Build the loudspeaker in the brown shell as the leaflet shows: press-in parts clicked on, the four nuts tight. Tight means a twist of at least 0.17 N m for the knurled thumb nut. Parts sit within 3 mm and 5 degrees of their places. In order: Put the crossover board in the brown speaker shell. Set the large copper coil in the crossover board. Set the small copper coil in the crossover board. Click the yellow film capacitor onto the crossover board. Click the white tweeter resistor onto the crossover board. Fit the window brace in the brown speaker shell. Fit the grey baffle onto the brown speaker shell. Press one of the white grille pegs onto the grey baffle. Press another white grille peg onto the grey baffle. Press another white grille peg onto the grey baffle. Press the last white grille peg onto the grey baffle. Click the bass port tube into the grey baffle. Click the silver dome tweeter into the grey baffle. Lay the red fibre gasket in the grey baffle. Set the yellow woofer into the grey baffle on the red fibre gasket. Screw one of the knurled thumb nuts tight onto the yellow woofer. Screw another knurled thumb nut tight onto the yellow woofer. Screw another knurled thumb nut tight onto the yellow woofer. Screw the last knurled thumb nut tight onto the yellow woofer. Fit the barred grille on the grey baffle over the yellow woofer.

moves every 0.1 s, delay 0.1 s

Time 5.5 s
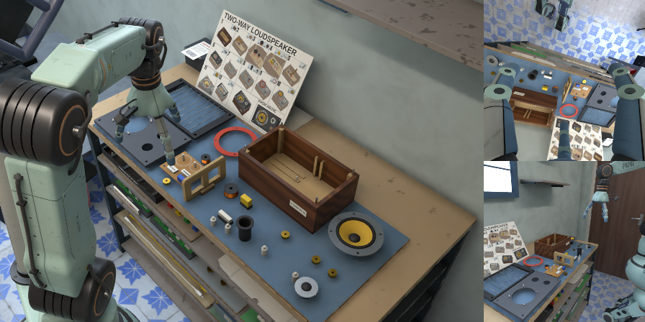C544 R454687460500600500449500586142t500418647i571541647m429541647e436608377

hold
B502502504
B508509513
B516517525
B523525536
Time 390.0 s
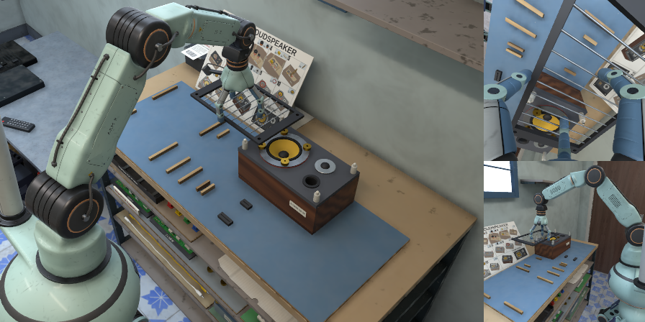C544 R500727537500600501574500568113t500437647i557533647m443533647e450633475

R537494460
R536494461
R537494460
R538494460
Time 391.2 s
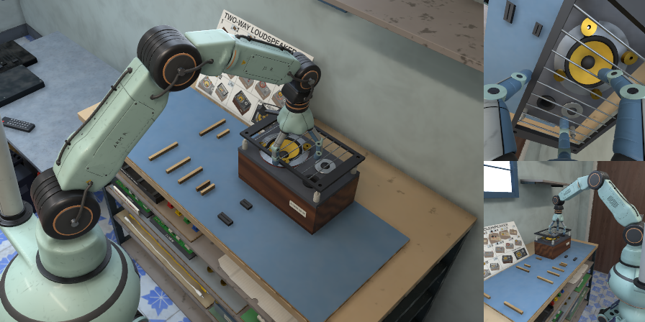C544 R536731499500600500574500568113t500438647i557533647m443533647e467636460

R499501500
hold
hold
R498501500
R497503500499500501500
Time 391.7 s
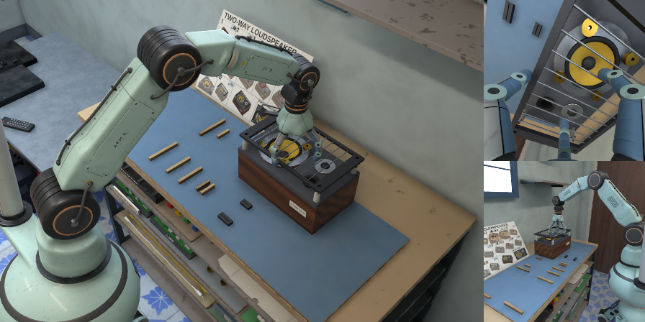C544 R536732499500600500574500568113t500438647i557533647m443533647e467636460

R498505500
R499507500
R500508500
R500508500
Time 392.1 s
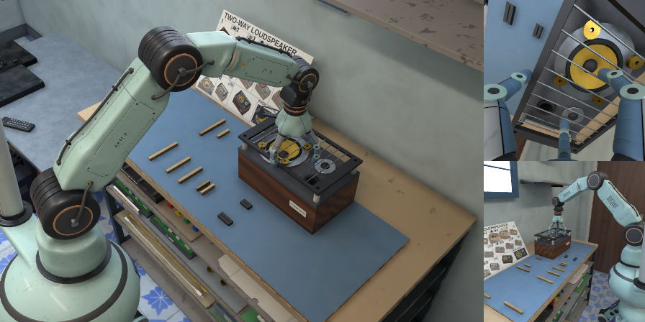C544 R535734499499600499574501568113t500438647i557533647m443533647e467636460

R500506500
R500504500
hold
hold
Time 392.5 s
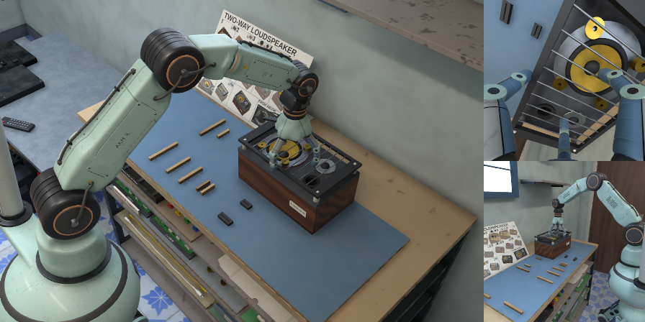C544 R535737499499600499574501568113t500438647i557533647m443533647e468638461

hold
Rt500504501i493497501m508497501
Rt500499500i500500501m500500501
Rt500498500i502501500m498501500
Rt500496500i503502500m497502500
R500501500t500492500i504503500m496503500
Ri504503500m496503500
Ri502501500m499501500
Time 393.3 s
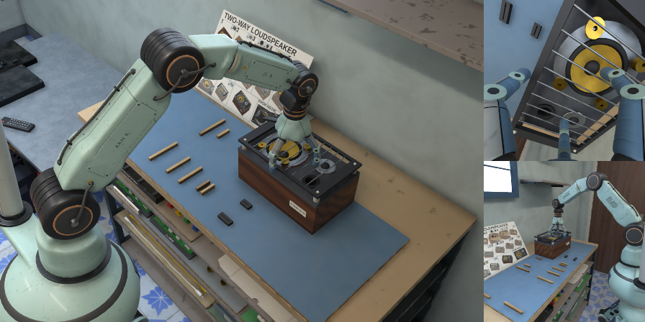C544 R535737499499600499574501568123t500432647i561535647m439535647e468637461

hold
R500495500
R500488500
R499481499
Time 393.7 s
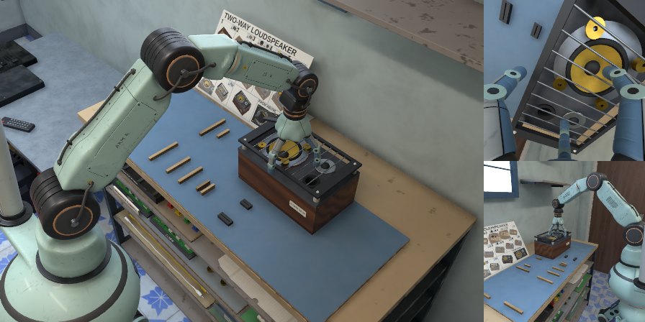C544 R535737499499600499574501568128t500428647i563536647m438536647e468637461

R498477498
R496471496
R492464492
R489459489
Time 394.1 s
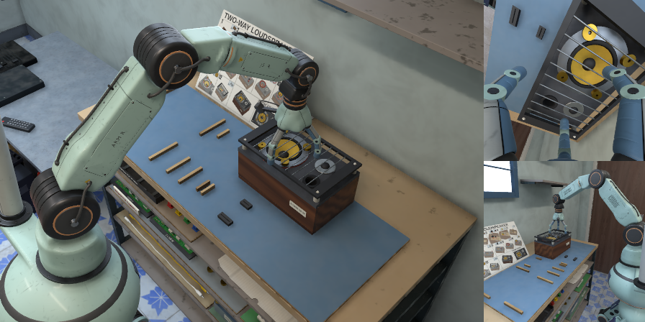C544 R534727498499600499574501568128t500428647i563536647m438536647e464633459

R488458489
R489464490
R491472492
R495482495
